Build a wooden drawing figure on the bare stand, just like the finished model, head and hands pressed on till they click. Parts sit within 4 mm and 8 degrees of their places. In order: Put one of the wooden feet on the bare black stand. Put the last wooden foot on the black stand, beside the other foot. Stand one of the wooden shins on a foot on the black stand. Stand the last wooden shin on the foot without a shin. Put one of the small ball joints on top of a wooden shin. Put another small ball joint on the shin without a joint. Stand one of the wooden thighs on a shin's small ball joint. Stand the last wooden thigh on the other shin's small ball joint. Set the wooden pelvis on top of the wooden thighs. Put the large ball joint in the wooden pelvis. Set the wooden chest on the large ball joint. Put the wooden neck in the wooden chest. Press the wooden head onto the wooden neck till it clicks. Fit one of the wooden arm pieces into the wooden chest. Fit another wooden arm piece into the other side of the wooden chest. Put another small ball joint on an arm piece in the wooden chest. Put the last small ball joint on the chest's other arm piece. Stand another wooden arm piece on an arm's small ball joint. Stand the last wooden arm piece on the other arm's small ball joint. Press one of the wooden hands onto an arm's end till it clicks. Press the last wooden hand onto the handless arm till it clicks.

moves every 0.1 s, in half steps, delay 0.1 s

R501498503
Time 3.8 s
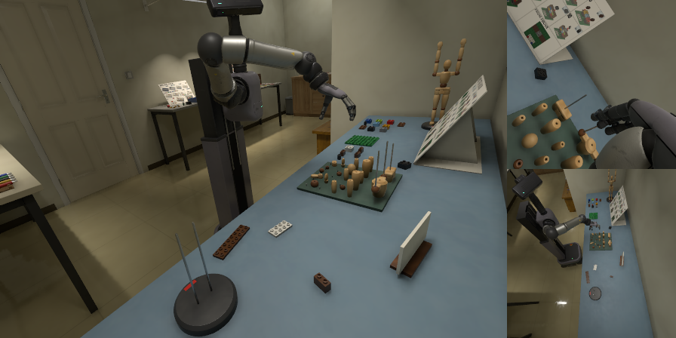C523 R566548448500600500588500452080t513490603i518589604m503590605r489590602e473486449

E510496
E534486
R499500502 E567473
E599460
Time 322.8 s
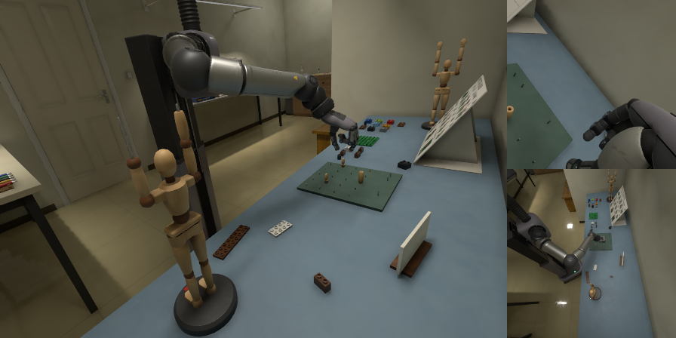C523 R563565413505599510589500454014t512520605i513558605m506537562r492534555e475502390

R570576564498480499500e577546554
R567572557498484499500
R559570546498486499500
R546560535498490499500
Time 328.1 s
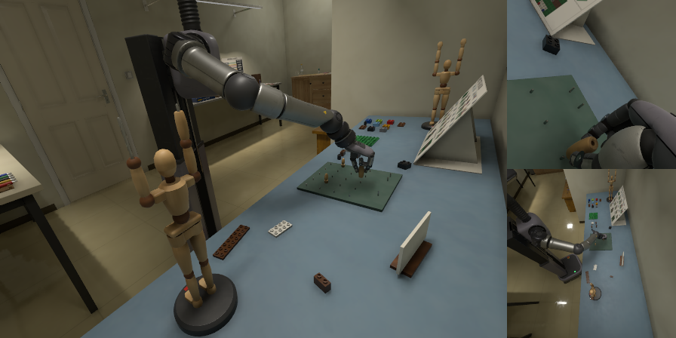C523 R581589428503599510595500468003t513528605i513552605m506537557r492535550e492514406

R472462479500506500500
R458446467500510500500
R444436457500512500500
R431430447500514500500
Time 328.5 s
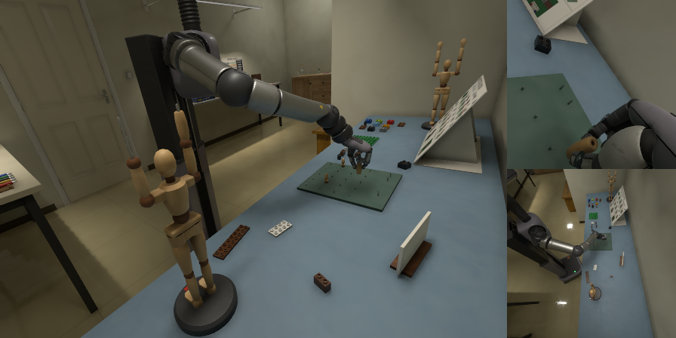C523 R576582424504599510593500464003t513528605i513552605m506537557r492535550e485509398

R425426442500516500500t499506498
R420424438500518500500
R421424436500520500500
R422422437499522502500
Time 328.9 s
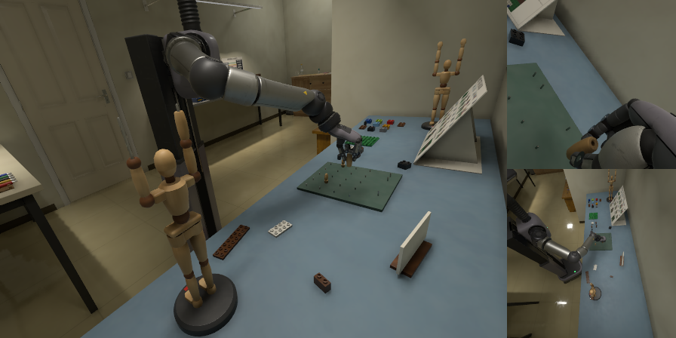C523 R562569413506599509589499455004t512528605i513552605m506537557r492535550e471500388

R422422437499524502500
R425420436499526502500t502507499
R426420434500528500500
R428420435500528500500
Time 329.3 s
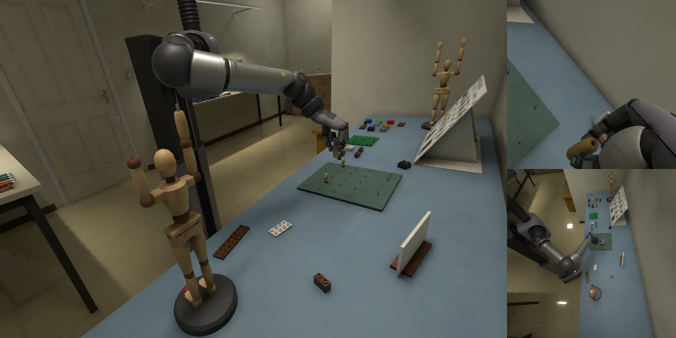C523 R548555400507599508581499442004t512528605i513552605m506537557r492535550e455492384

R428420435500528500500
R428420435499530502500
R428420435499530502500
R427422437499530502500
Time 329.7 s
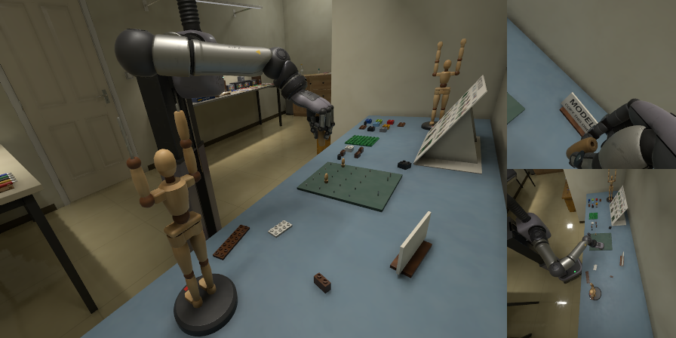C523 R535540388508599507569499428004t513528605i513552605m506537557r492535550e440485383

R427422437500530500500e428472515
R426424434500532500500e436474518
R427428432499532502500e436476518
R423434431499536502500
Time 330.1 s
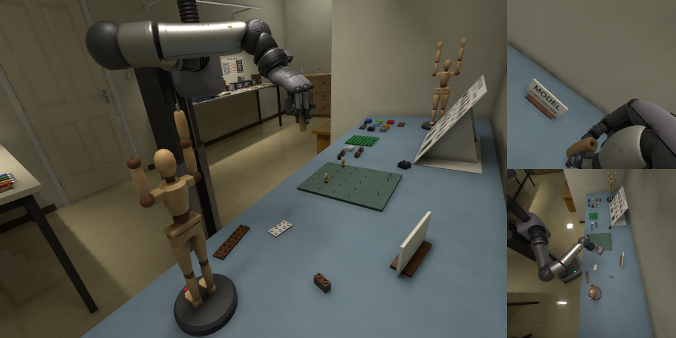C523 R522526376509599505554499416004t513528605i513552605m506537557r492535550e428481386

R422436428499538502500
R418442426499540502500
R417446424500542500500
R417448424500544500500
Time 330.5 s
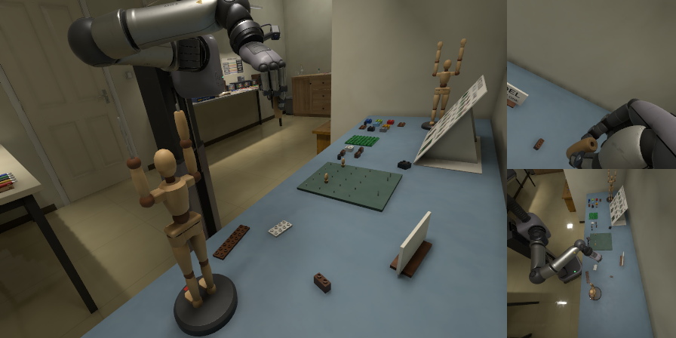C523 R507515362510600503532499405004t513528605i513552605m506537557r492535550e419479390

R417448424500544500500
R419448425499544502500
R417448424499544502500e485490509
R416452426499544502500e488488508
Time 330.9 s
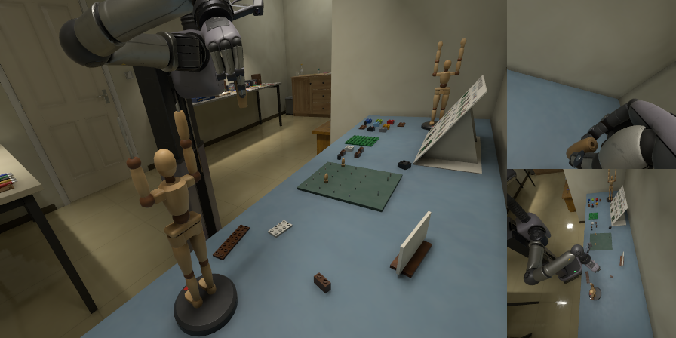C523 R490505345510599500502500400004t513528605i513552605m506537557r492535550e414478392

R414456427497544501500
R410462430497546501500
R407470433499548502500
R410482440499546502500
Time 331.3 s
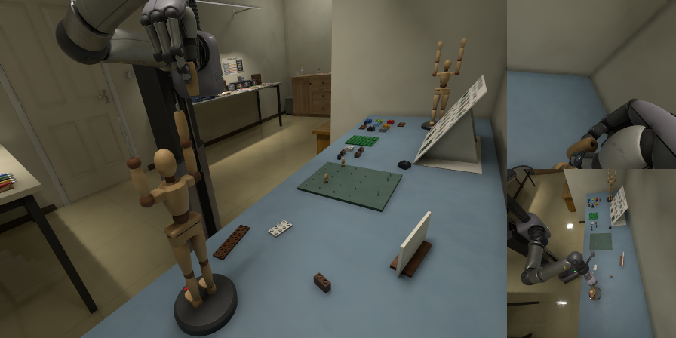C523 R474498332509600497473500404004t513528605i513552605m506537557r492535550e413477393

R420492449499542502500
R436500462497534501500
R453504472498524499500
R474506485500514500500
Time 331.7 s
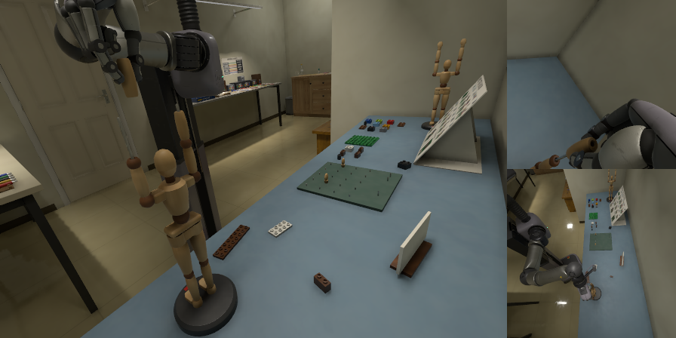C523 R461498323508600495452499412004t513528605i513552605m506537557r492535550e412476394

R488506493500508500500
hold
hold
hold
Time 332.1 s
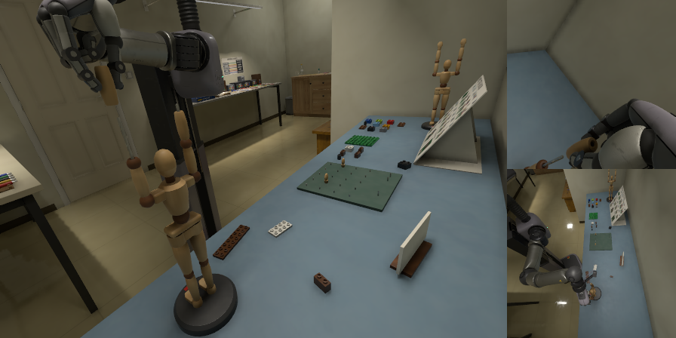C523 R459499322508600495449499414004t513528605i513552605m506537557r492535550e412476394

hold
hold
R505498504
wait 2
Rt500508498i501493499
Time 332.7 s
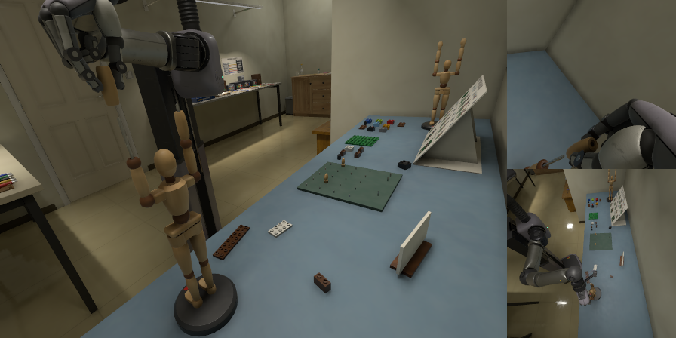C523 R460499322508600495449499414004t513528605i513552605m506537557r492535550e412476394

hold
hold
hold
R502504501
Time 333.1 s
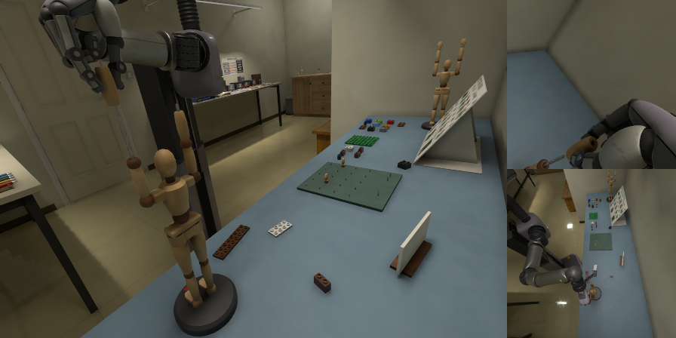C523 R460499322508600495449499414003t512529605i513553606m506537557r492535550e412476394

R502508501
R502514501499500497500
R502516501
R501516503
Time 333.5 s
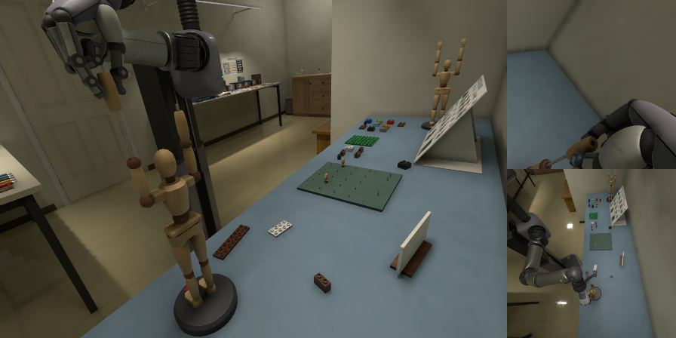C523 R460501322509599494449500414003t512529605i513553606m506537557r492535550e412476394

R501512503
R502508501
R502506501
hold
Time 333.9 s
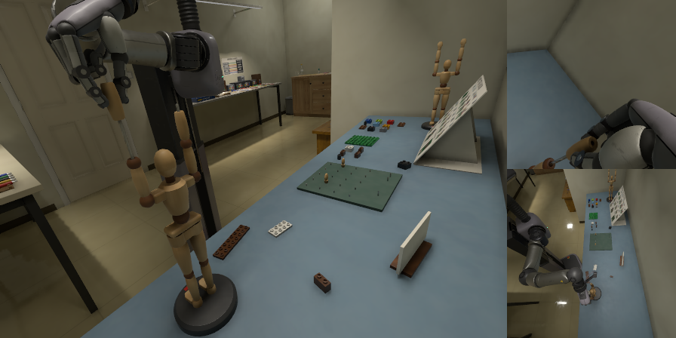C523 R460503322509599494449500414003t512529605i513553606m506537557r492535550e411476394

hold
hold
R501502503
R501506503
R501518503499500497500
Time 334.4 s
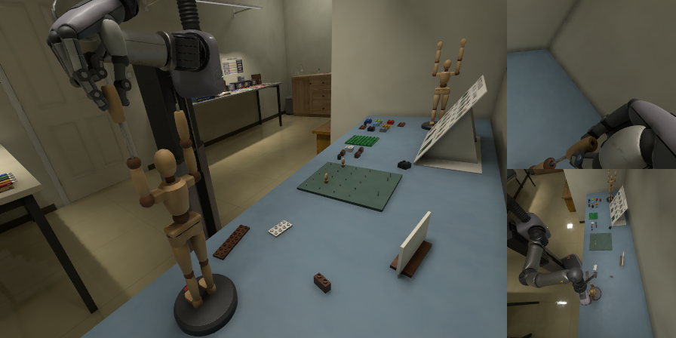C523 R460504322509599494449500414003t512529605i513553606m506537557r492535550e411477395

R501528503496500494500
R500540504494500489500
R500544504492500488500
R500540504494500489500
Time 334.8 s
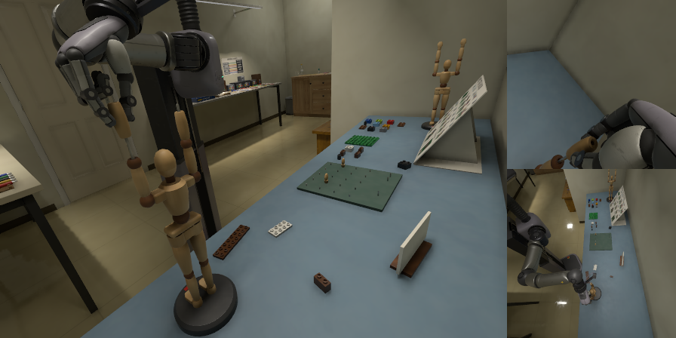C523 R460511322514599491449500414003t512529605i513553606m506537557r492535550e408478397

R501532503
R501520503497500497500
R502510501
hold
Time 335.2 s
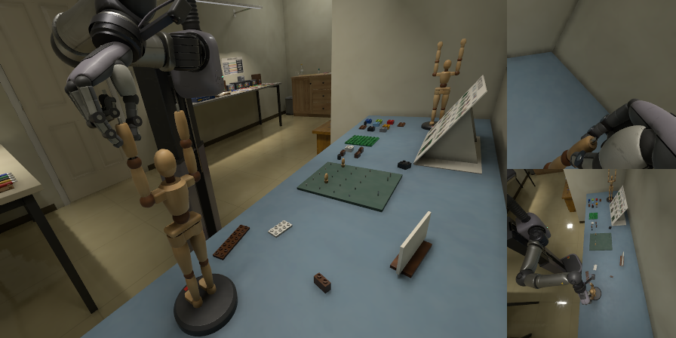C523 R460515322517598489449499414003t512529605i513553606m506537557r492535550e406479398

R501500503
hold
Rt502506498
hold
Rt501505498i501494498
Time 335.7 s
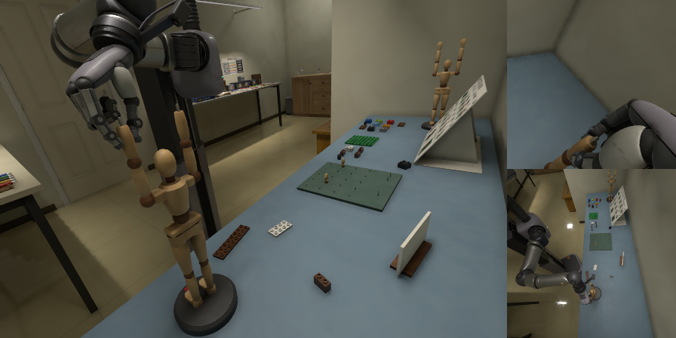C523 R460516322518598489449499414003t513528605i513552606m506537557r492535550e406479398

Rt499502500i500498500
Rt499500500i500501500
Rt500498500i500503500
Rt500497500i500503500
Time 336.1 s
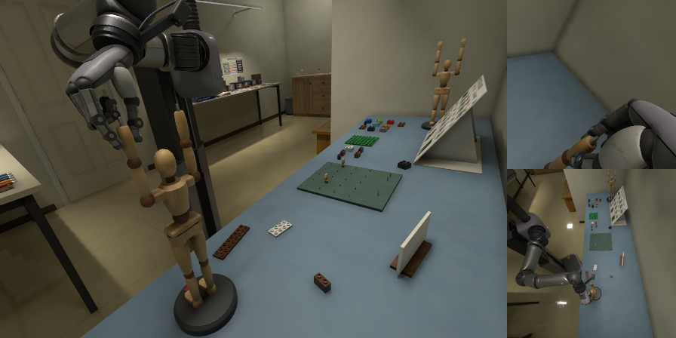C523 R460516322518598489449500414005t512527605i513554606m506537557r492535550e406479398

Rt500496500i500504500
Rt500493499i499505499m500500502r500499502
Ri500503499m500499503r500499504
Rt501497499m499500504
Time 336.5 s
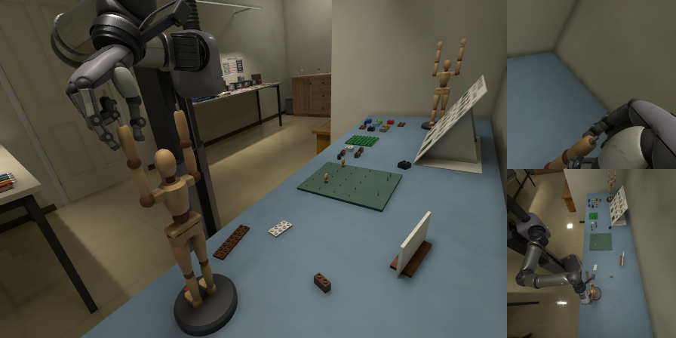C523 R460516322518598489449500414013t512521604i513559605m506537559r492534552e406479398

Rm499499503r500500503
Ri500499500m500500502
R501494503
R498490506m500501501
R491484511t500504500i500495499m500501500r500500499
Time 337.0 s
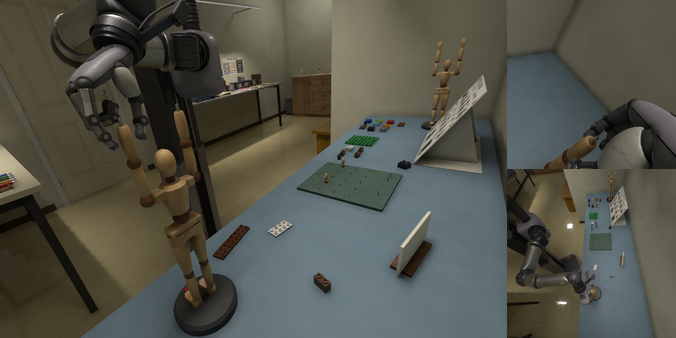C523 R460515322518598489449500414014t513521604i513558605m506536562r492534555e406478398

R487482521t500501500i500498500m500500501r500500501
R483488536t500502500i500497500m499500500r500499500
R484498554502500501500i500500501m500500501r500500501
R495512569t500503499i500497499m500500499r500500499
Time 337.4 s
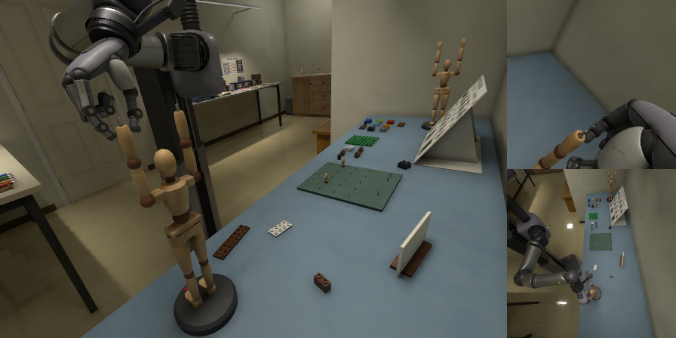C523 R456513328518598489449500414011t513523604i513556605m505536562r492534555e401478402

R512526579501496503500t500501501i500499500m500500501r500500501
R538536585501492503500
R559538586503488503500t500499501m500500501r500500501
R579538585503484503500
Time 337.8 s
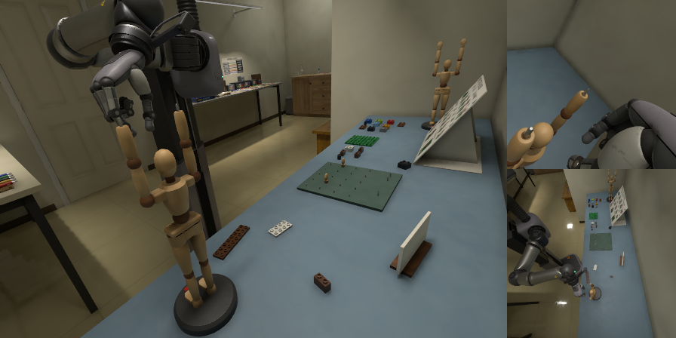C523 R460518341517598490452499413009t513524605i513555605m505536563r492534556e398478405

R588536585503482503500
R595536583503480503500
R595536583503480503500
R595536583503480503500
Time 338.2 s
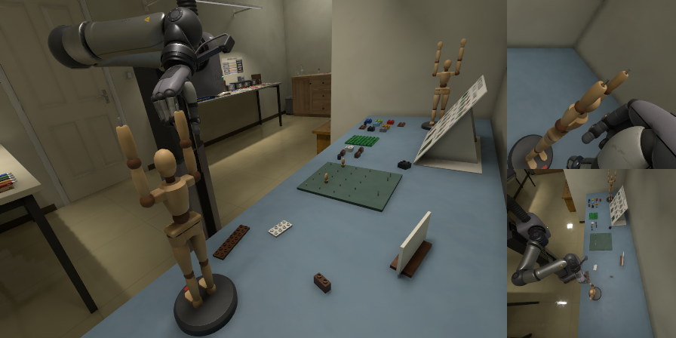C523 R475525356515599493462500408009t513523605i513555605m505536563r492534556e405479399

R595536583503480503500
R594536585501482503500
R594536585500482504500
R594536585500480504500
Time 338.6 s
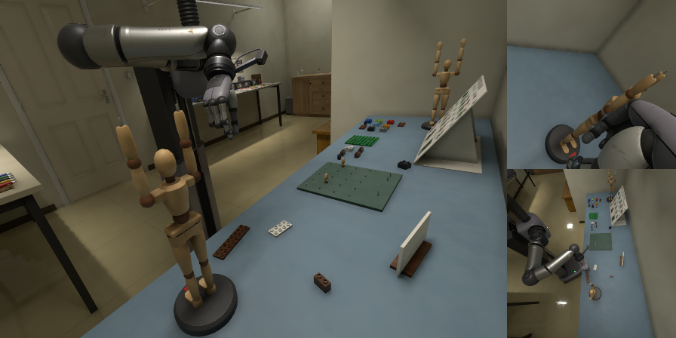C523 R494532373513599496474499403009t513523605i513555605m505536563r492534556e419481390

R595536583503480503500
R593536583503480503500
R591538584501478503500
R590540586501476503500
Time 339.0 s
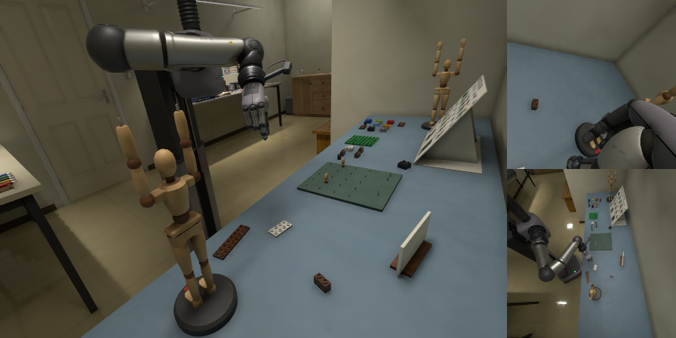C523 R509538386511599498485500401009t513523605i513555605m505536563r492534556e440485384

R587544587501474503500
R585546588500470504500e610538507
R580550588500468504500
R577554589501464503500
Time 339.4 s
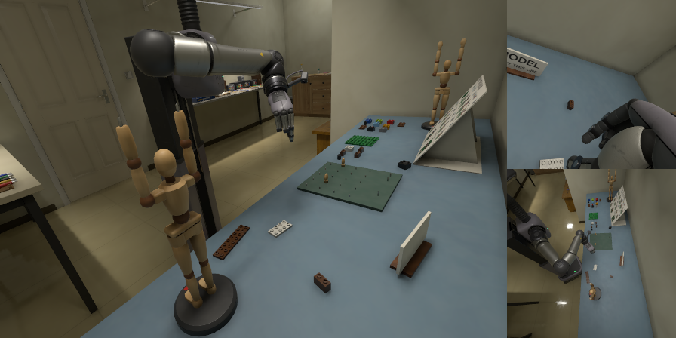C523 R524547402509600500503500400009t513523605i513555605m505536563r492534556e460492384

R577554589499464502500
R577554591499464502500
R577554591498464504500
R577554589498464504500
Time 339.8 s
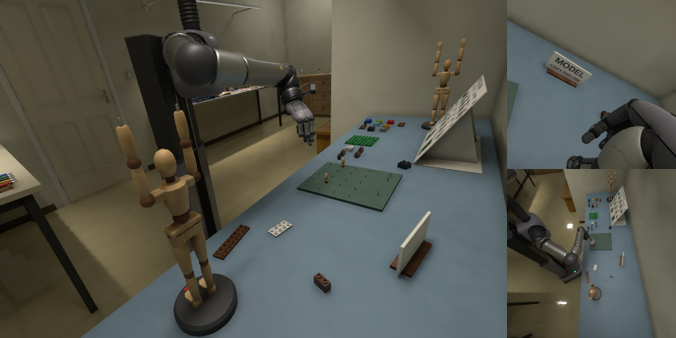C523 R538557418507600501524500403009t513523605i513555605m505536563r492534556e478498391

R577554589499462502500e576536552
R575554590499462502500e571538558
R575554590499462502500e569536564
R576554588498464504500e566530569
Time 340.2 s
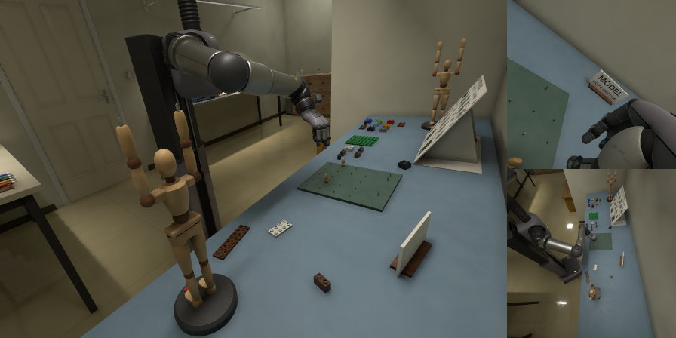C523 R552567434504600502546500411009t513523605i513555605m505536563r492534556e492504401

R577554589498464504500e562528574
R577554589499466502500e557528581
R576552586497468501500e551528585
R568554581497472501500e546522587
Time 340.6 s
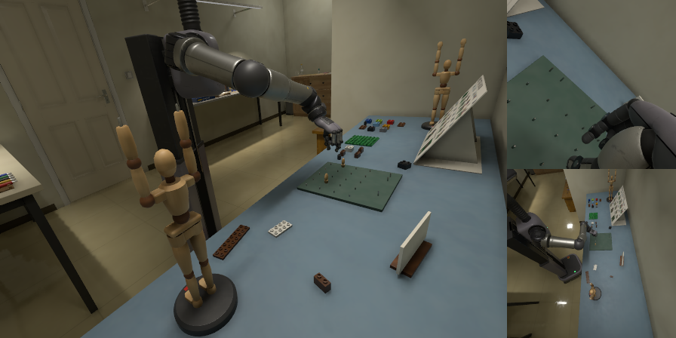C523 R567577450501600501565500424009t513523605i513555605m505536563r492534556e503510416

R559554571497476501500e542512585
R548546555500484500500
R536536537500490500500
R519526521
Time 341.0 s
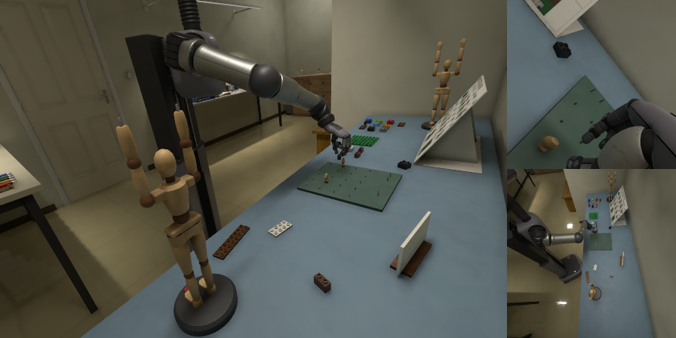C523 R577587462500600500574500433009t513523605i513555605m505536563r492534556e509512430

R509518510
hold
hold
hold
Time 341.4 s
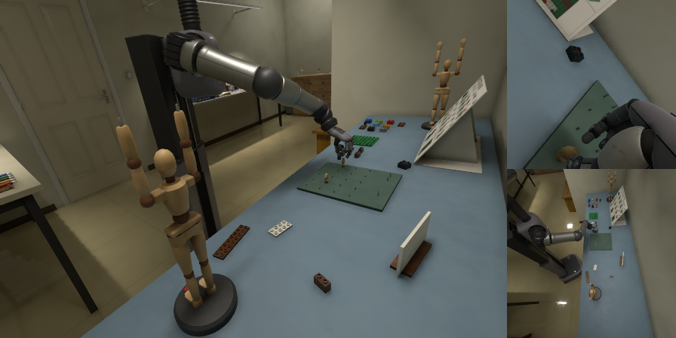C523 R579590464500600500575500434009t513523605i513555605m505536563r492534556e510513433

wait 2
R497500501
R496500500
hold
R498498499
hold
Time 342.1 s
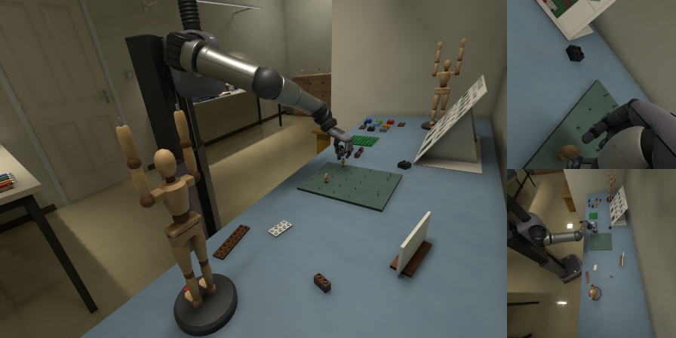C523 R579590464500600500575500434009t513523605i513555605m505536563r492534556e510513433

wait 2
R499502502
R499508502500498500500
R499518502
R499524502
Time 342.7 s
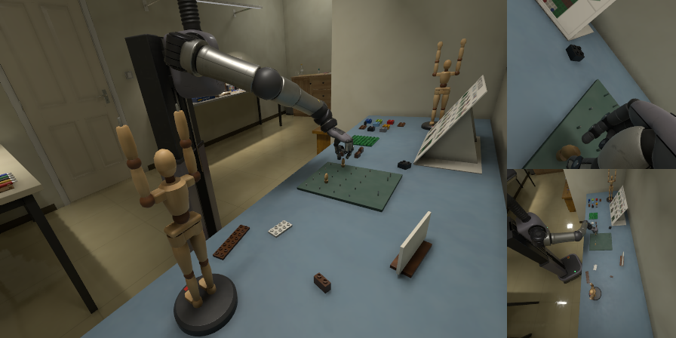C523 R579591464500600500576500435009t513523605i513555605m505536563r492534556e510514433

R499526502e504504517
R502524501e504500517
R502518501
R499512502
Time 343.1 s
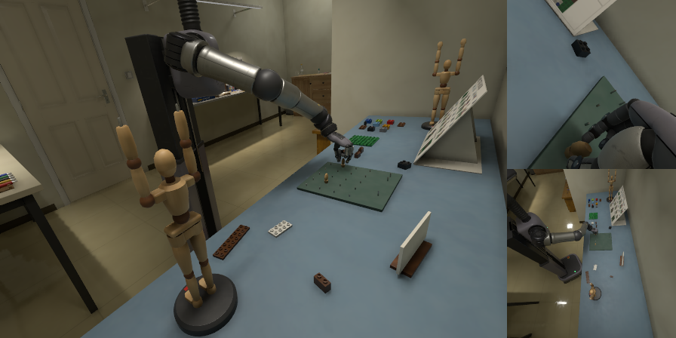C523 R579596464500600500576500435009t513523605i513555605m505536563r492534556e510515436

R497506501
hold
hold
Rt500505500i500496500
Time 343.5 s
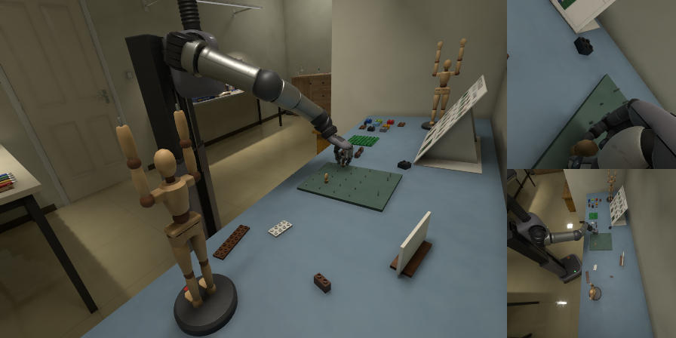C523 R579597464500600500576500435009t513523605i513555605m505536563r492534556e510515437

Rt500506500i500495500
Ri500495500
Rt500506500i501494500
Rt500505500i501494500
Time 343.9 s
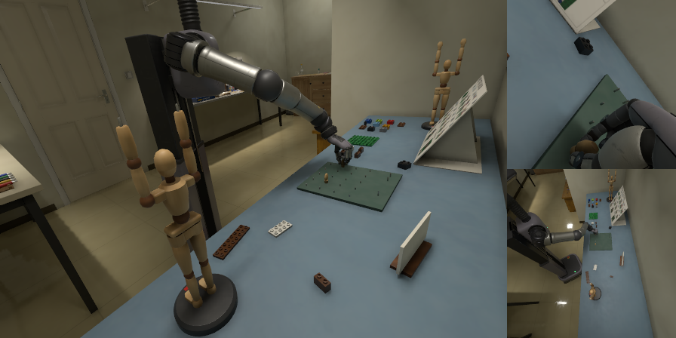C523 R579597464500600500576500435001t513529605i513549606m505536563r492534556e510515437

Ri500499500
Rt500505498i501495498m500500499r500500499
Rm500500497r500500497
Rt500507498i501491498
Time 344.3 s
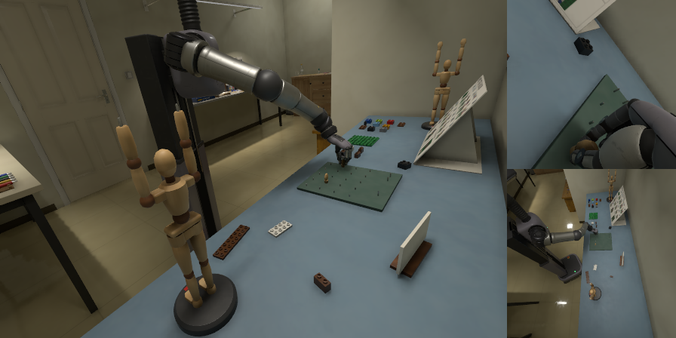C523 R579597464500600500576500435000t513530605i514549606m505536562r492534555e510515437

R499496502i501492498m500500497
R499490502m500500498r500500498
R499480502
R499472502
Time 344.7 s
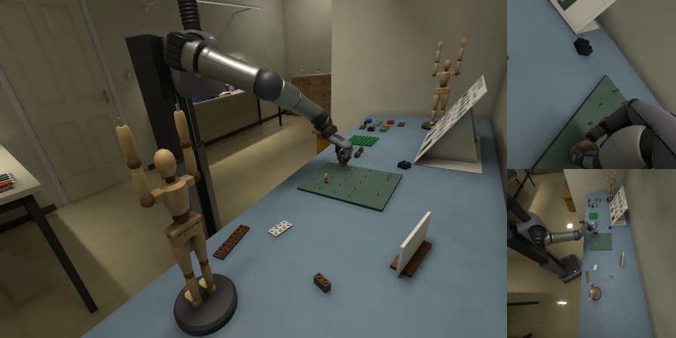C523 R579596464500600500576500435000t513530605i514548606m505536559r492534552e510514436

R498472499
R498478499
R499486502
Rt502507498m500500499r500501499
